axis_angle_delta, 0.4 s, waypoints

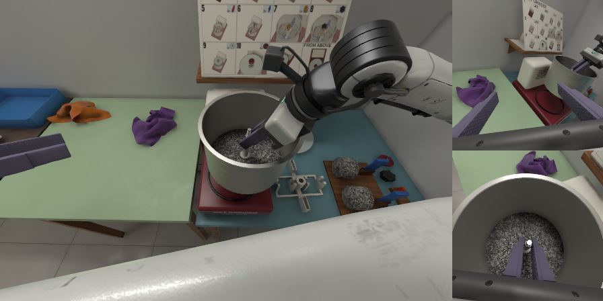R 382 -115 276, 33 35 -88, 72 -70 0, 16. L 390 276 344, 51 -79 -34, -66 -62 42, 128. Base. Camera 143 -14 596, 56 -11 -82, -19 -98 0

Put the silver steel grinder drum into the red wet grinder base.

right position: 1.0 1.9 -6.8; rotation: 0.00 -0.02 1.00 12.1; gripper: 0.0
left position: -0.1 -0.1 0.0; rotation: -0.42 -0.89 -0.18 0.2
base: 0.0 0.0 0.0
